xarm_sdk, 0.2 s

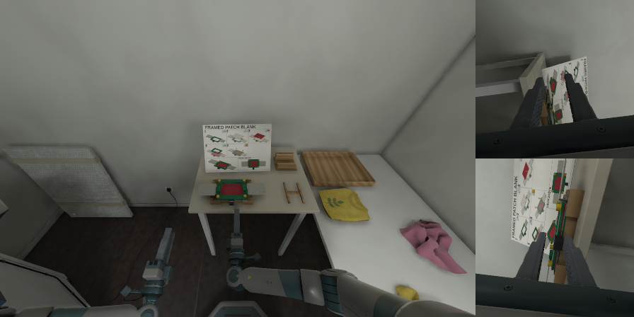R 533 5 126, 100 1 1, 1 0 -100, 30. L 422 290 164, 100 0 0, 0 1 100, 35. Base. Head 0 43. Camera 136 2 868, 73 0 -68, 0 -100 0
right.set_servo_cartesian([532.8, 5.5, 126.3, -89.5, 0.0, -89.7])
right.set_gripper_position(200)
left.set_servo_cartesian([422.3, 290.0, 163.5, 90.2, 0.4, 90.2])
left.set_gripper_position(231)
base.move(0.0, 0.0, 0.0)
head.move(-0.1, 43.0)

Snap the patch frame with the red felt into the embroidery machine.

right.set_servo_cartesian([549.8, 30.5, 115.4, -90.0, -0.1, -89.2])
left.set_servo_cartesian([422.0, 289.7, 163.6, 90.1, 0.3, 90.1])
